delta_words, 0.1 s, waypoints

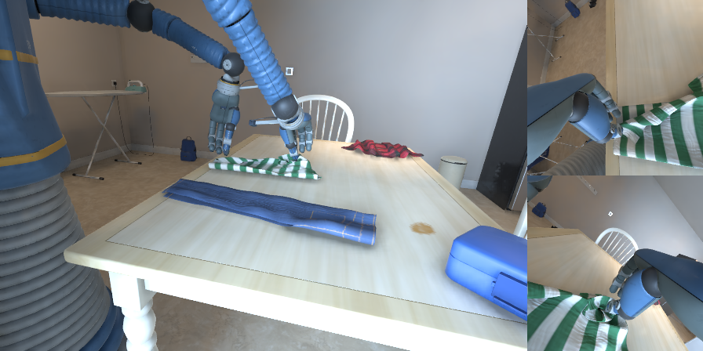R 144 264 1112, 25 90 36, 22 -42 88, 22, tips 26 50 198, 37 98 200, 7 98 200, -22 98 194. L -141 262 1093, -5 91 -42, 29 -39 -88, 20, tips 26 -52 198, 37 -98 200, 7 -98 199, -22 -99 194. Camera 325, 1 32 95, 100 -5 0

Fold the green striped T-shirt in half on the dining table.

R left 10 up 40 near 40 tipaway 0 close 2t500501500i500500500m500500500r500500500 L right 10 up 40 near 30 tipaway 0 open 1t500499500i500499500m500500500r500500500
